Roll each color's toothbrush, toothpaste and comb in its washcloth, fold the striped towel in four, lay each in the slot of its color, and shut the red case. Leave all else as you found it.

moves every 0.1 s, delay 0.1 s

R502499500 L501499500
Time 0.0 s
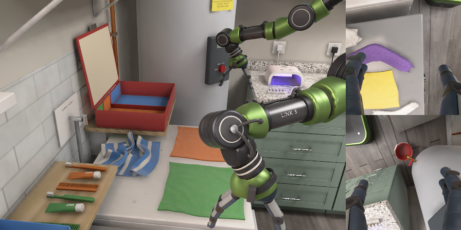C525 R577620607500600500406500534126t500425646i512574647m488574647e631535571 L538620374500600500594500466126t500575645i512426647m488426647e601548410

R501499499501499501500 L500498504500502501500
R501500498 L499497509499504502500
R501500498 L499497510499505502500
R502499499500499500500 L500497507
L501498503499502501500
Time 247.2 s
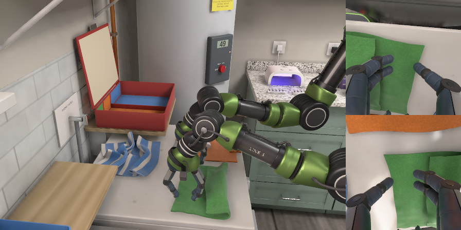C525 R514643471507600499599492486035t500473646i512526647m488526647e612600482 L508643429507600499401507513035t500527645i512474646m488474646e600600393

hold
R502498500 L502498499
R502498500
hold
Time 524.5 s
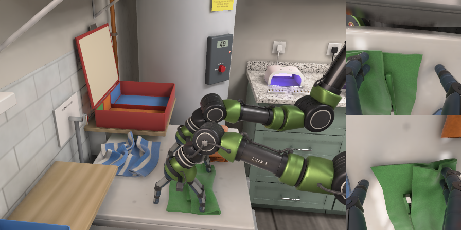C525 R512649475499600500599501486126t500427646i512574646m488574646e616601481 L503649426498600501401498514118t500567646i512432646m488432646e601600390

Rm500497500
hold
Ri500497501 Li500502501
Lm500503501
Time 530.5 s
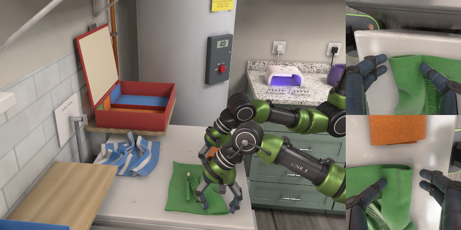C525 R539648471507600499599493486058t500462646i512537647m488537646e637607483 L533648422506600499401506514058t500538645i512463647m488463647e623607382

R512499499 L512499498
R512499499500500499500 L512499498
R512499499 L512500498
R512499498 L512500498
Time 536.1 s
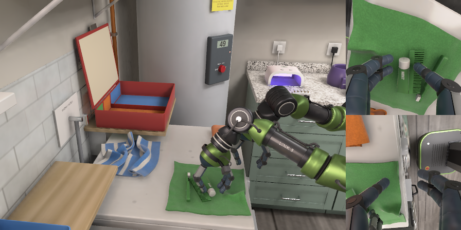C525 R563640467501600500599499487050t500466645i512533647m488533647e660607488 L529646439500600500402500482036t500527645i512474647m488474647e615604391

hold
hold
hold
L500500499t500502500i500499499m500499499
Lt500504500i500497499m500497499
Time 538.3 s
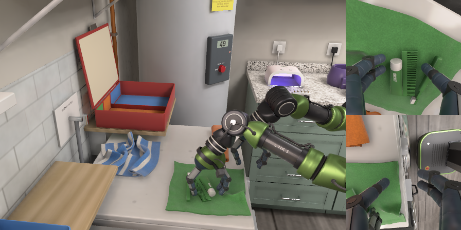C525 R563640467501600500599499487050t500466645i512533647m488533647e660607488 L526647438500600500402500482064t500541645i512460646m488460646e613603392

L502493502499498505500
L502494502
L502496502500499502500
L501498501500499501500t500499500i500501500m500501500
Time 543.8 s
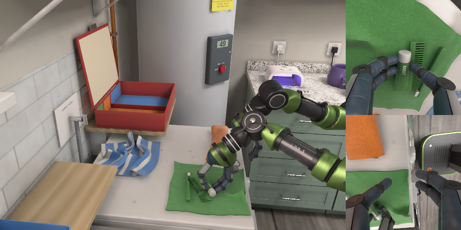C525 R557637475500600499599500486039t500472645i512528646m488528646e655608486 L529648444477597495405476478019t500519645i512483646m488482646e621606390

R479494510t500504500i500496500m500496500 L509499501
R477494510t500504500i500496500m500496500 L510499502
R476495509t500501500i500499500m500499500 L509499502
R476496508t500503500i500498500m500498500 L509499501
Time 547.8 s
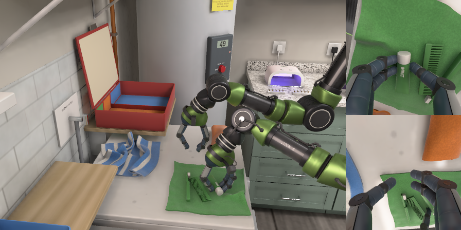C525 R517636485500600500599500486025t500478645i512521647m488520647e618602485 L534649445500600500402500478019t500518645i512482647m488483647e616604393

L499491499500499500500
L499492499
L499493498
L498495498
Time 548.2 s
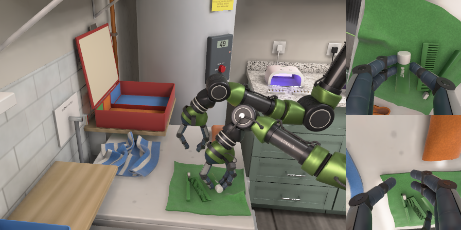C525 R517636485500600500599500486025t500478645i512521647m488520647e618602485 L533646445500600500403500477019t500518645i512482647m488483647e616604393

L495496497500499500500
L492497496
L489498495500498500500
L487498495
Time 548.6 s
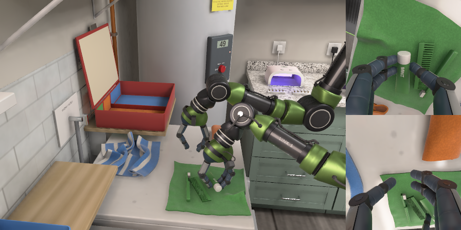C525 R517636485500600500599500486025t500478645i512521647m488520647e618602485 L531645444500600500403500476019t500518645i512482647m488483647e614603394

L486498495500498500500
L487498495
L488499495500498500500
L490499496
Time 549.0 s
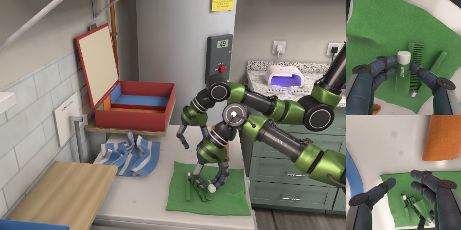C525 R517636485500600500599500486025t500478645i512521647m488520647e618602485 L526645442501600500403501474019t500518645i512482647m488483647e611602395

L491500497500499501500
L492502497500499501500
L493503497
L495502498500499500500
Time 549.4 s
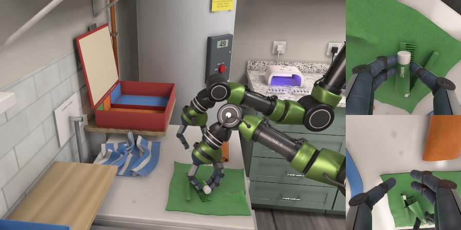C525 R517636485500600500599500486025t500478645i512521647m488520647e618602485 L523645441500600500404500473019t500518645i512482647m488483647e609602396

hold
hold
hold
L502500499
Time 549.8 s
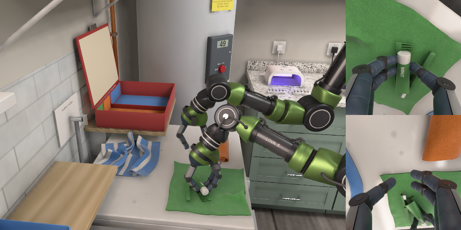C525 R517636485500600500599500486025t500478645i512521647m488520647e618602485 L522646441500600500404500472019t500518645i512482647m488483647e608601396

L502502499
L502503500
hold
L501501500
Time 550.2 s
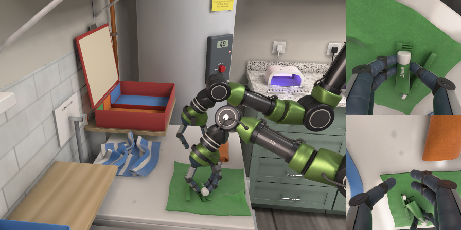C525 R517636485500600500599500486025t500478645i512521647m488520647e618602485 L522647441500600500404500472019t500518645i512482647m488483647e609601396

L501501499500500501500
hold
Lt500493498i500505498m500506498
L501499500t500498499i500502499m500502499
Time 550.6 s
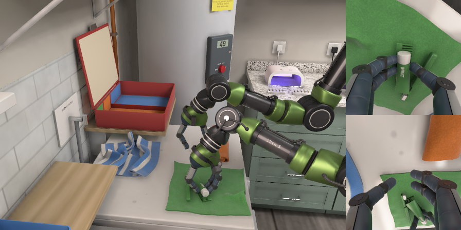C525 R517636485500600500599500486025t500478645i512521647m488520647e618602485 L522647441500600500404500472019t500518645i512483646m488482647e609602395

Lt500501500i500499500m500499500
Lt500502500i500498500m500498500
Lt500503500i500496500m500497500
Lt500504500i500496500m500496500
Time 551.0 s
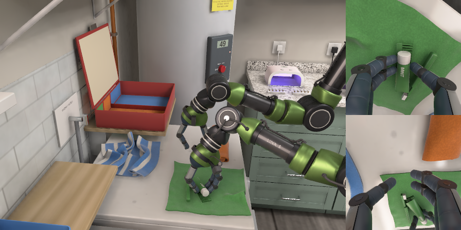C525 R517636485500600500599500486025t500478645i512521647m488520647e618602485 L522647441499600500404499472023t500521645i512480646m488480647e609602396

Lt500503500
hold
hold
hold
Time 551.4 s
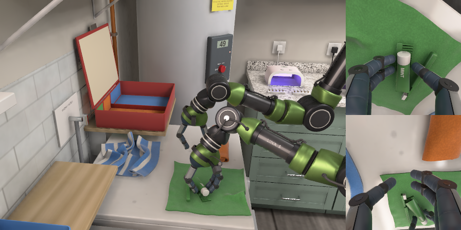C525 R517636485500600500599500486025t500478645i512521647m488520647e618602485 L522647441499600500404499472029t500524645i512477647m488477647e609602396

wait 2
R501499499 L501494499
R500500498 L501490499
R499500496 L501486499
R498500495 L500487499500501499500
R497500494 L500488500
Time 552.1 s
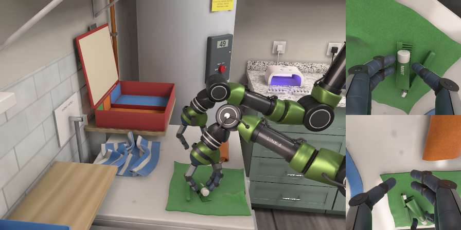C525 R516636484500600500599500486025t500478645i512521647m488520647e618602484 L522644441499600500404499472029t500524645i512477647m488477647e609601396

R497500493501499500500 L499490500
R496501491 L498492499500501500500
R495501490 L496493498500503500500m500501500
R492502488 L492494496500506500500
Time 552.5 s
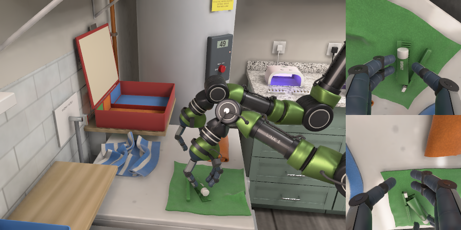C525 R515636482500600500599500487025t500478645i512521647m488520647e616602483 L521641441500600500404500474029t500524645i512477647m488477647e607601396

R490502485 L488494495500509500500t500499500
R488503482 L483495493500512500500i500501500m500501500
R487503480 L480496492500515500500i500501500
R485503478 L477497491500517501500t500497499i500503499m500504499
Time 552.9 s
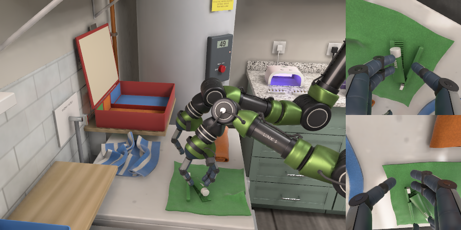C525 R511638477500600501599500487025t500478645i512521647m488520647e612600482 L516639439501600500401501485028t500523645i512478647m488478647e604600396

R485504477 L477497490500517501500t500499500i500502500m500501500
R489503484 L484498493500512501500t500497499m500503499
R495501491 L492498496t500500501m500499500
R500499498
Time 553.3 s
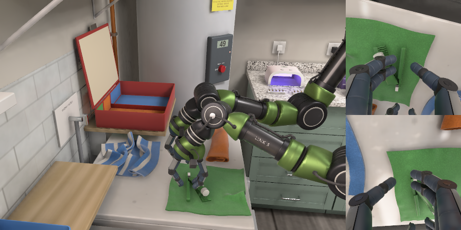C525 R506639470500600501599500487025t500478645i512521647m488520647e608598479 L509638436500600499400500503024t500521645i512480646m488480646e601599395

L501499500m500499500
hold
hold
hold
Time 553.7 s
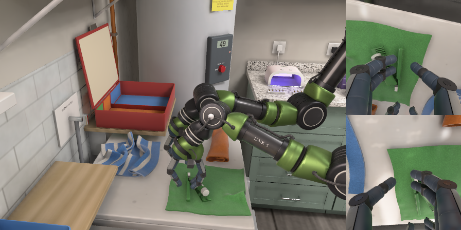C525 R506639470500600500599500487025t500478645i512521647m488520647e608598479 L509638436500600500400500503025t500521646i512480647m488480646e601599395

R502499497t500497500i500502500m500503500 L501500499501502499500t500503499i500497500m500497500
R503499494499501499500t500496500i500504500m500505500 L501499499501504498500t500504499i500496500m500496500
R505499491499501498500t500495500i500505500m500505500 L501499498500505498500t500505500i500495500m500495500
R505499491m500504500 L501499498500505498500t500504500i500496500
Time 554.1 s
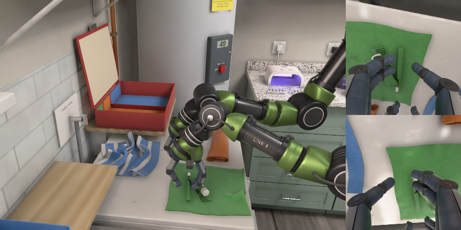C525 R507639468501600500599499486033t500475645i512524647m488524647e608598479 L509638436501600500400501507032t500525645i512476647m488476646e601599395

R505500491500500498500t500496500i500504500m500504500 L501500498500504498500t500504500i500495500m500495500
R506500492t500496500i500504500m500504500 L501500499500504498500t500504500i500496500
R506500493500500498500t500495500i500505500m500505500 L501500499500503498500t500505500i500495500m500495500
R507499494 L501500499500503499500t500504500i500496500m500496500
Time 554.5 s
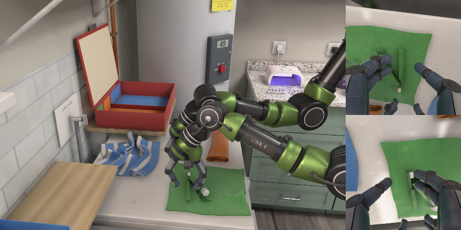C525 R508639465503600500599497486042t500470645i512529647m488529647e608598478 L509639435504600500401504512042t500530645i512471647m488471646e600599395

R506499494500500498500t500495500i500505500m500505500 L501500499500502499500t500505500i500495500m500495500
R507499494 L502500499500502499500t500504500m500496500
R507499495499500498500t500494500i500506500m500506500 L503500499500501498500t500506500i500494500m500494500
R508500495499500498500t500497500i500504500m500504500 L504500499500500498500t500504500i500496500m500496500
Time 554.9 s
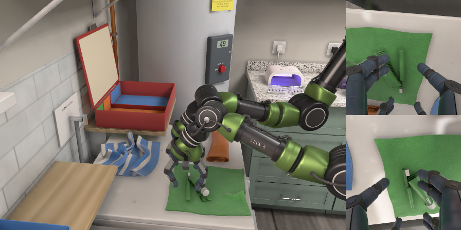C525 R511639464505600499599495486053t500464645i512534647m488534647e609598477 L509639435505600500401505514052t500535645i512466647m488466646e600598394

R508500496t500493500i500507500m500507500 L506500499500500498500t500507500i500493500m500493500
R508500496500500498500t500496500i500504500m500504500 L508500499500500498500t500504500i500496500m500496500
R509500496500500498500t500492500i500508500m500508500 L510500499500500498500t500508500i500492500m500492500
R509500496500500498500t500497500i500504500m500504500 L511501498499500498500t500503500i500496500m500496500
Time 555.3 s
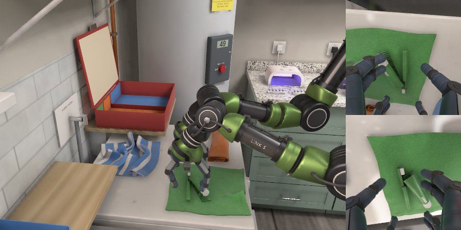C525 R513639462508600499599492486065t500458645i512540647m488540647e610599477 L511639435508600500401508514065t500542645i512460647m488460647e600599394

R509501496500500498500t500493500i500508500m500507500 L511501498t500507500i500493500m500493500
R508500497t500496500i500504500m500504500 L511501498500500498500t500503500i500496500m500496500
R507501498500500498500t500495500i500505500m500505500 L509501499t500505500i500495500m500495500
R507501498t500497500 L508502499
